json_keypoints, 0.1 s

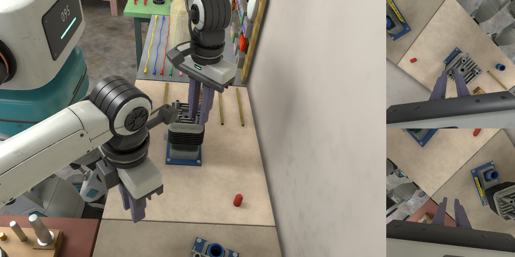R 340 -340 138, 0 0 -100, 63 -78 0, 22. L 459 -92 163, 0 0 -100, -78 62 0, 22. Base. Camera 417 -621 644, 4 71 -70, 100 2 8
{"right": {"points": [339.4, -340.0, 258.3, 326.5, -323.6, 138.3, 352.7, -356.0, 138.3]}, "left": {"points": [458.4, -91.8, 283.3, 442.0, -78.6, 163.3, 475.0, -104.8, 163.3]}, "base": [0.0, 0.0, 0.000]}

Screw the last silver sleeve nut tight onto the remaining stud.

{"right": {"points": [339.2, -339.9, 258.2, 326.4, -323.5, 138.1, 352.6, -356.0, 138.2]}, "left": {"points": [458.5, -92.0, 283.2, 438.8, -84.4, 163.2, 478.2, -99.6, 163.1]}}
